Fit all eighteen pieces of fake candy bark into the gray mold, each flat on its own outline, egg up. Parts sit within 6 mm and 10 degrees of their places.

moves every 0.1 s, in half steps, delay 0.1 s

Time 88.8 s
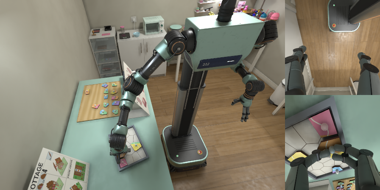C544 R457723347487597521401489490005t500486630i512511632m488506629e483639407 L662713412497600500493500600126t500575645i512426647m488426647e659644490

R501504502
hold
hold
R500498500
R500502500
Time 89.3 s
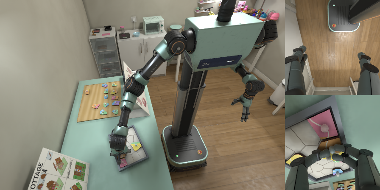C544 R457725347486597521401489489005t500486630i512511632m488506629e484640406 L662712412497600500493500600126t500575645i512426647m488426647e659644490

R502506499
R503510501
R503508501
R503506501
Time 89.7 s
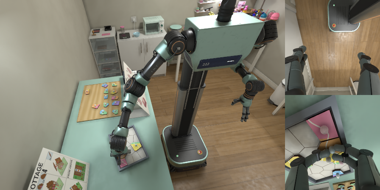C544 R457727347487597521401489489005t500486630i512511632m488506629e485641405 L662712412497600500493500600126t500575645i512426647m488426647e659644490

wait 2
R501500502
hold
Rt500502499i500495497
Rt500501500i500498499
Rt500499500i500501500m500501500
Rt500498500i500502500m500503500
Rt500496500i500504500m500504500
Rt500495500i500505500m500505500
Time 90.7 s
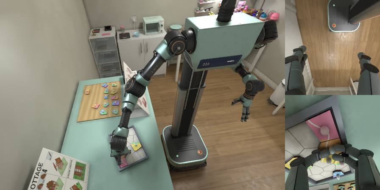C544 R457728347486597521401488489006t500486630i512511632m488506629e486641405 L662713412497600500493500600126t500575645i512426647m488426647e659644490

Rt500491500i500512500m500512501
R501498502t500495500i500512499m500511501
Ri500508499m500509501
Ri500501499
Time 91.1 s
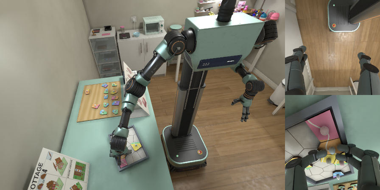C544 R457728347486597521401488489023t500478629i512521631m488516630e486641405 L662712412497600500493500600126t500575645i512426647m488426647e659644490

Ri500498500
Rm500501500
hold
hold
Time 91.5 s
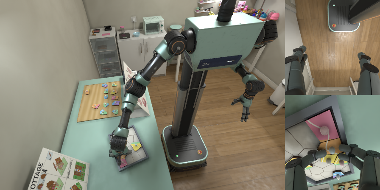C544 R457728347487597521401489489026t500478629i512521631m488521631e486641405 L662712412497600500493500600126t500575645i512426647m488426647e659644490

R501494502
R501478502
R497464503
R485460515497496497500
R467466534493488494500
